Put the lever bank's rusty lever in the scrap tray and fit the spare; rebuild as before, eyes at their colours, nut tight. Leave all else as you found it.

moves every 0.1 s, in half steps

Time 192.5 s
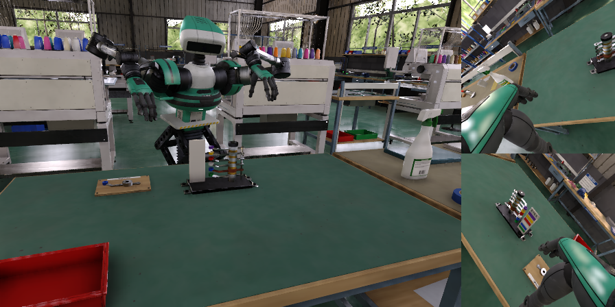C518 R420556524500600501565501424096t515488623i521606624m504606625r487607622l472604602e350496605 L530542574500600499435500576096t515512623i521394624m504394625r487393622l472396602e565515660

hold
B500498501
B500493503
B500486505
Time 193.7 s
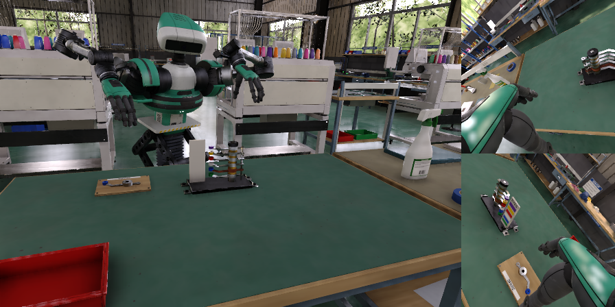C518 R407556497500600501571501430096t515488623i521606624m504606625r487607622l472604602e331496574 L512542558500600499429500570096t515512623i521394624m504394625r487393622l472396602e540515647

B503442521
B503441522
B503441522
B502442522
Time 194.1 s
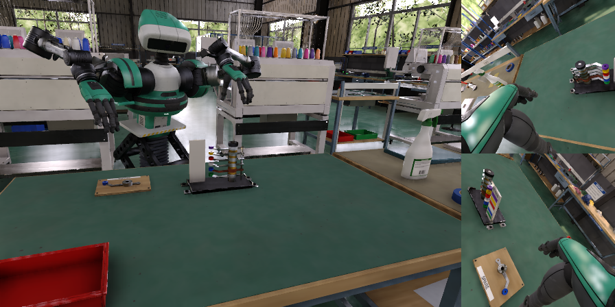C518 R400557477500600501576501435096t515488623i521606624m504606625r487607622l472604602e318496549 L499542544500600499424500565096t515512623i521394624m504394625r487393622l472396602e523515636

B502443521
B502445520
B503448519
B502451518
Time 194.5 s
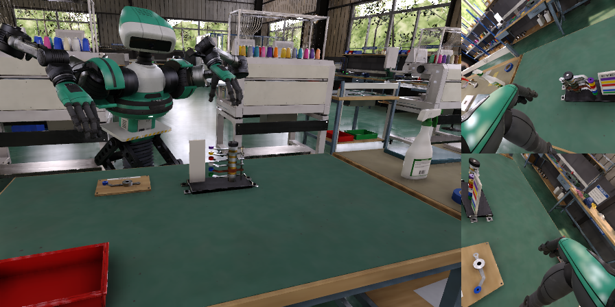C518 R393557459500600501580501440096t515488623i521606624m504606625r487607622l472604602e308496525 L489542532500600500420500560096t515512623i521394624m504394625r487393622l472396602e507515624

B502455517
B501461515
B501467512
B501473510
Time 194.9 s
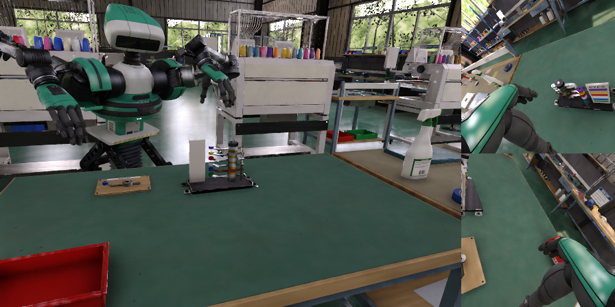C518 R390557446500600501582501443096t515488623i521606624m504606625r487607622l472604602e301496507 L482542523500600500418500557096t515512623i521394624m504394625r487393622l472396602e495515615

B501479508
B500486505
B500493502
hold
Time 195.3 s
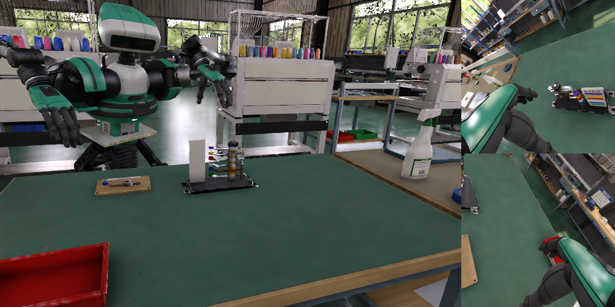C518 R389557441500600501583501444096t515488623i521606624m504606625r487607622l472604602e299496500 L480542519500600500417500556096t515512623i521394624m504394625r487393622l472396602e491515612

hold
R502498502
hold
hold
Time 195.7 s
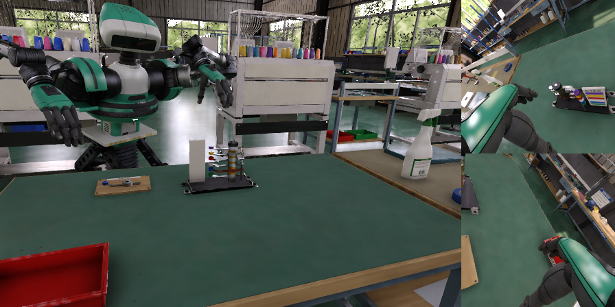C518 R389556442500600501583501444096t515488623i521606624m504606625r487607622l472604602e299496500 L481542520500600499417500556096t515512623i521394624m504394625r487393622l472396602e491515612

hold
hold
hold
Lm500502500
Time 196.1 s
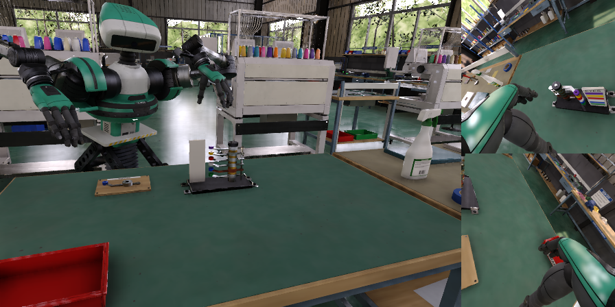C518 R389556442500600501583501444096t515488623i521606624m504606625r487607622l472604602e299496500 L481542520500600499417500556096t515512623i521394624m504394625r487393622l472396602e491515612

Li498500500m500519499r500511501l500502501
Li496500500m500544485r500542494l502524507
Li495500500m501554462r502563467l506554496
Lm502539457r503549448l507560468
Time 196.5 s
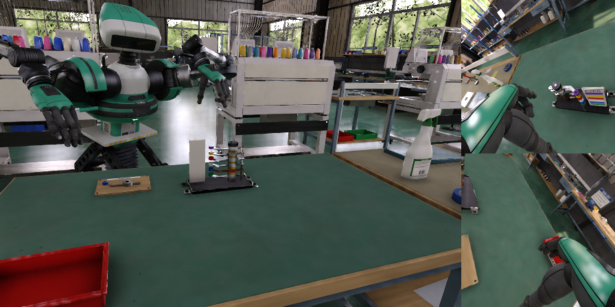C518 R389556442500600501583501444096t515488623i521606624m504606625r487607622l472604602e299496500 L481542520500600499417500556075t515512623i517395624m505448598r489451601l476440605e491515612

Li498500500m502516470r502521458l505537455
Lm501504488l501510466
Lm500501494
Lm500500496r500500498l500498495
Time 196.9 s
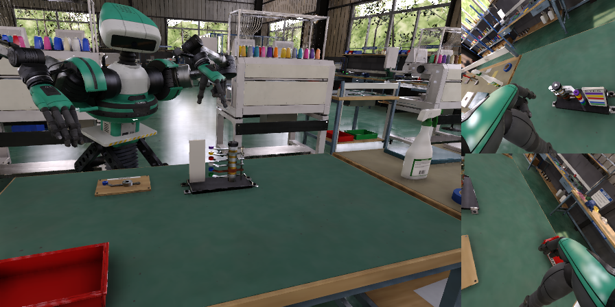C518 R389556442500600501583501444096t515488623i521606624m504606625r487607622l472604602e299496500 L481542520500600499417500556072t515512623i515394624m506456576r490460570l478462562e491515612

Rm500498500 Lr500500498l500499497
Ri498500500m500481499r500489501l500498501 Lr500500498l501500498
Ri496500500m500456485r500458494l502476507 Lr500500498
Ri495500500m502446462r502437467l506446496 Lr500500498
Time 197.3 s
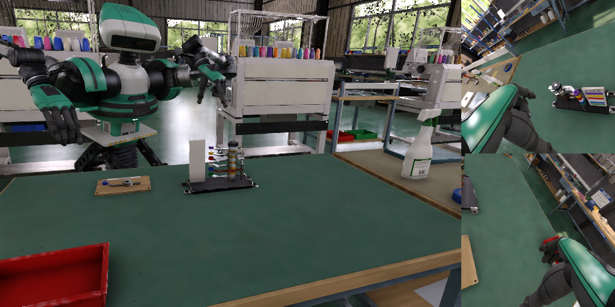C518 R389556442500600501583501444085t515488623i518605624m504570616r487575619l473587608e299496500 L481542520500600499417500556072t515512623i515394624m506456575r490461568l479461560e491515612

Rm502461457r503451448l507440468
Ri498500500m502484470r502479458l505463455 Lr500499499
Rl501490466
Rm500499494
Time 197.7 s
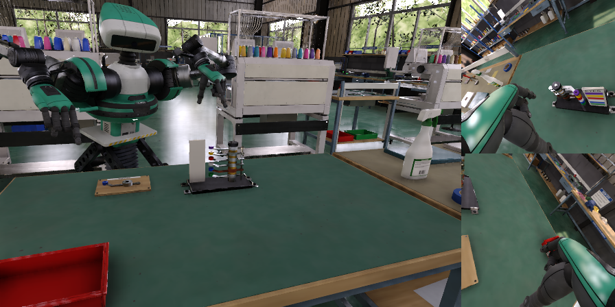C518 R389556442500600501583501444072t515488623i515605624m506544578r490539571l478538564e299496500 L481542520500600499417500556072t515512623i515394624m506456575r490460566l479461560e491515612

Ri500499500m500500496r500501495l500501494
R518500507502508496500t500506501i500494501m500500497e502502492 L504502494500510500500t500494502i500505502
R547500517504522492500t500511501i500489501e511496479 L511508485500524500500t500489502i500511502
R567500524507530490500t500512501i500486501e526480471 L517512477500532500500t500489501i500511501
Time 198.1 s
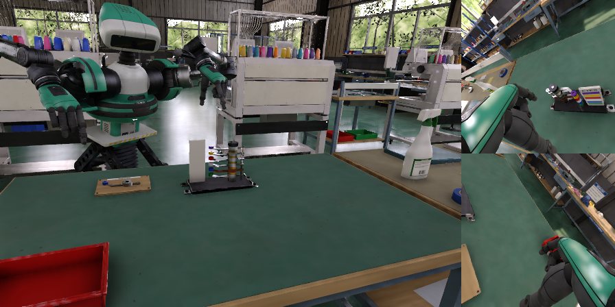C518 R396556444503600503576499436058t515496624i515596625m506544574r490540566l478539560e300496498 L482543518500600500424500565059t515504625i515403626m506456575r490460566l479461560e492516612

R575500528507534488500t500513500i500486500e530484464 L519512475500536500500t500489500i500512500
R576500530507534486500t500512500i500487500e532492456 L517510475498536500500t500491499i500510499
R575498528507536484500t500513500i500487500e539490452 L515510475498536500500t500490500i500512500
R573498528507536484500t500512500i500495500e549486451 L515510477500536500500t500489500i500512500
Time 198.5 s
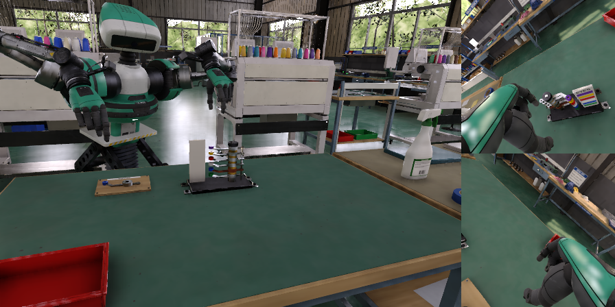C518 R412556450514599505557496418034t515512624i515578625m506544574r490540566l478539560e308493489 L486546512500600500445500583039t515492625i515418625m506456575r490460566l479461560e492520613

R575500528509536486500t500504500i500495500 L517512477500536500500t500489500i500505500
R577500528509536486500t500502500 L517512475498536502500t500497500i500504500
R575500528507536486500t500502500 L517510475498536502500t500498500
R573500528507536486500t500510499i500490499m500500499r500500499l501501499e584472465 L517512477500536500500t500498500
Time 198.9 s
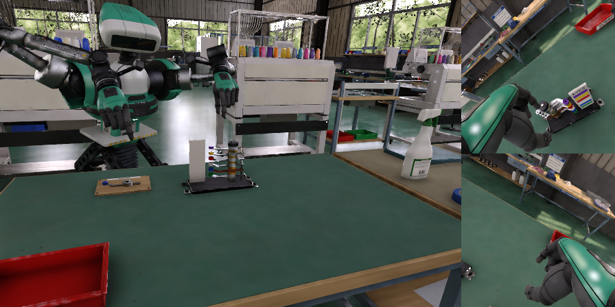C518 R428556456524597505533496406028t515517624i515575625m506544574r490540566l478539560e322491477 L490548507500600500469500595030t515485625i515423625m506456575r490460566l479461560e493524612

R569502528507534486500t500502500i499500500m501500500r500499500l500501500e591458481 L515510477498536498500t500490499i500510499m500500498r500500499l500499499
R557512525507534486500m500500501r500500501 L515510477498536500500t500498500i500501500m500500499l500499500
R541522518507534486500m500500501r500500501e571480488 L517510477500534500500
R521522511507524488500e543498486 L515514475500536500500m500500501
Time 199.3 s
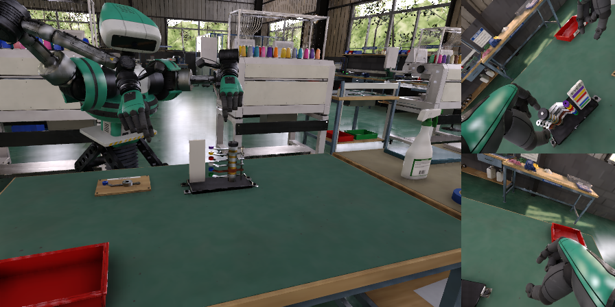C518 R439559461534594502508499400026t515518624i515575625m506544575r490540567l478540560e341483474 L494551502500600500495500600025t515481625i515425625m506456574r490460566l479460560e492527607

R508510502504510494500e515504491 L516510473500536500500
L515508475498536500500l500501500
R498500500500500500500 L515512477498536500500
L515512479500536498500
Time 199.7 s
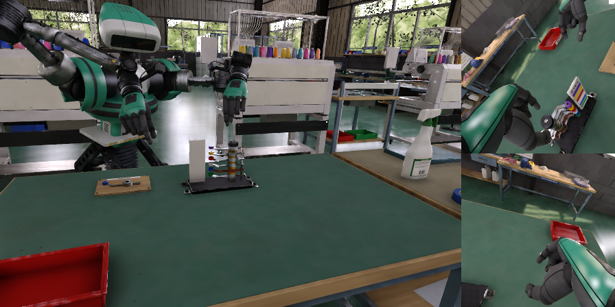C518 R439560461536593502506500400027t515518624i515576625m506544575r490540567l478540560e343484473 L497553496499600499522501597026t515482625i515425625m506456574r490460566l478461560e491530599

L515512481500536498500r500500501
L513514481500536500500
L511516483500534500500
L509524486500534498500
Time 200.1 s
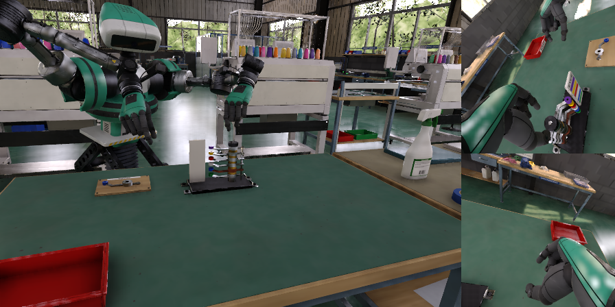C518 R440560461536593502506500400027t515518624i515576625m506544575r490540567l478540560e343483473 L500557493499600500547500588026t515482625i515425625m506456574r490460566l478461560e487531589

R500498502 L509534490500534498500
L506528494500526500500
L502512496500512500500
hold
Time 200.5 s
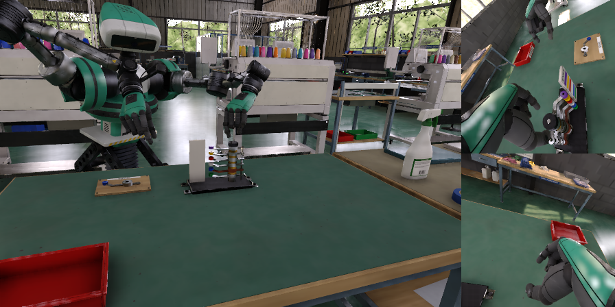C518 R440560461536593502506500400027t515518624i515576625m506544575r490540567l478540560e343483473 L501562491500600500560500580026t515482625i515425625m506456574r490460566l478461560e484532582

hold
hold
L500500502
L498504502
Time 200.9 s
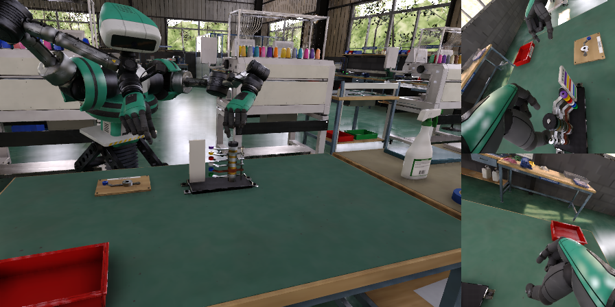C518 R440560461536593502506500400027t515518624i515576625m506544575r490540567l478540560e343483473 L501562491500600500560500580026t515482625i515425625m506456574r490460566l478461560e484532582

L496522502
L494538502t500498500i500501500e505520514
L494540502t500493499i500506499m500500499r500500499l500500499e505520512
L498530502t500499500i499500500m500501500l501500500e504514508
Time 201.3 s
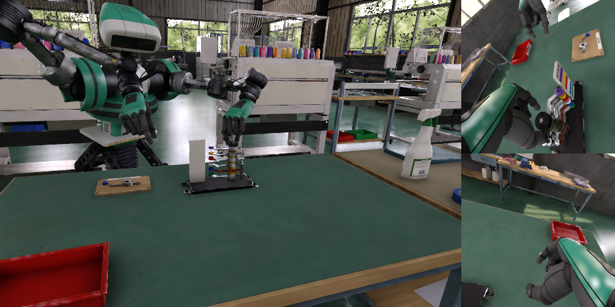C518 R440560461536593502506500400027t515518624i515576625m506544575r490540567l478540560e343484473 L500569492500600500560500580021t515478624i515428625m506456574r490460566l478461559e485535584

L500516500i499500500m500500501e500508504
L500504500t500502500m500500501e500502502
hold
Lt500496500i500503500
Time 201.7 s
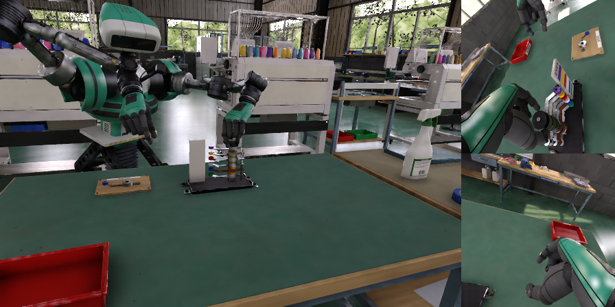C518 R440560461536593502506500400027t515518624i515576625m506544575r490540567l478540560e343484473 L500571492500600500560500580023t515480624i515426625m506457574r490460566l479461560e485536584

Lt500495500i500505500
Lt500495500
Lt500501500i500505500
Lt500501500i500505500
Li500502500
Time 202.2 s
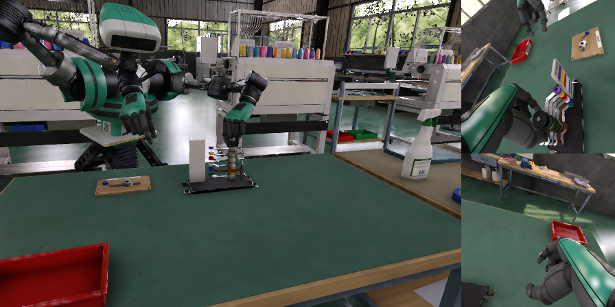C518 R440560461536593502506500400027t515518624i515576625m506544575r490540567l478540560e343484473 L500570492500600500560500580019t515478625i515432626m506457574r490460566l479461560e485536584

Lt501484496i502514496m500500498r500500499l500499499
Lt502472492i504524491m500500497r500500497l500500497
Lt502477494i503520493m500500497
Lt502477494i503521493m500500497r500500497l501500497
Lm500500497r500500497
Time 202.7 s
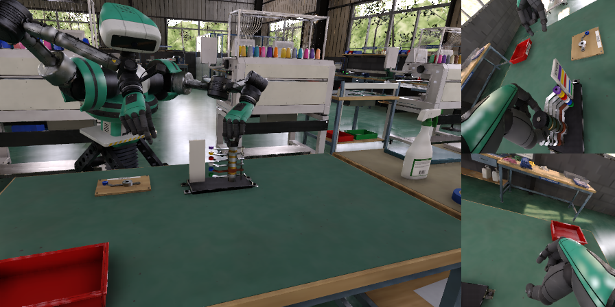C518 R440560461536593502506500400027t515518624i515576625m506544575r490540567l478540560e343484473 L500571492500600500560500580015t514475624i515434625m506457571r490460563l479461556e485536584

Lt503475492i504523492m500500497l501499498
Lt504471490i505526490m500500497r500500497l500500498
L500498500498496500500t505466487i506532486m500500497l500500498
L498498500500480500500m500500497r500499497l500500498
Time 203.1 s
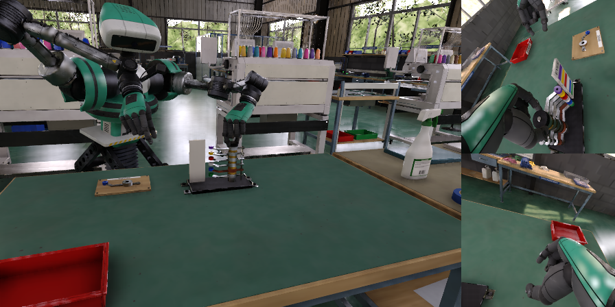C518 R440560461536593502506500400027t515518624i515576625m506544575r490540567l478540560e343484473 L500571492500600500559500581014t515474624i518434625m506456567r490460559l479461554e485536585

L498498500500462500500t505464485i504535483m500500497l500499498
L500500500500454500500
L500500500500454500500m500499498r499499499l500499499
L500500500500454500500l500499499e514492537
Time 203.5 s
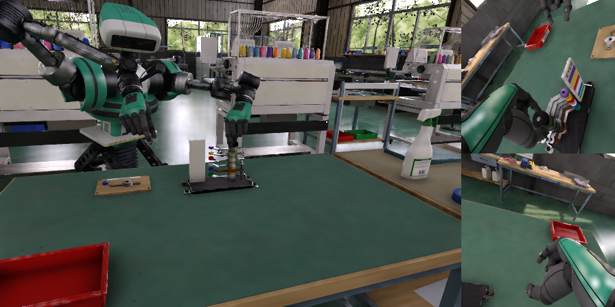C518 R440560461536593502506500400027t515518624i515576625m506544575r490540567l478540560e343484473 L500570492500600500532500595014t516474624i515434625m507456564r490459557l479459552e489538592

L500500500500448500500
L500500502500428500500r500499499l500499499
L502500502500410500500
L502500502500400500500
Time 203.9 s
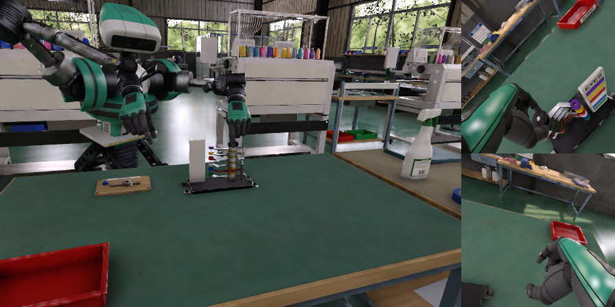C518 R440560461536593502506500400027t515518624i515576625m506544575r490540567l478540560e343484473 L500570491500600500481500598014t516474624i515434625m507455563r490458556l478458551e491534599

L502500502500402500500
L502500502500436500500
L502500504500476500500
Lt502464485r500499500
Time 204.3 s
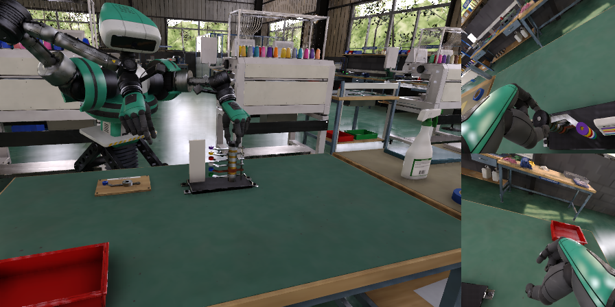C518 R439560461536593502506500400027t515518624i515576625m506544575r490540567l478540560e343484473 L501570491500600499438500579014t517474624i515434625m507455563r490458556l478458551e490531597

hold
Lt500472490i505528489
L500498502t500490498i502510498
Lt500501500i500499500r500501500
L502496504t500501500
L498496500t500502500i500499500
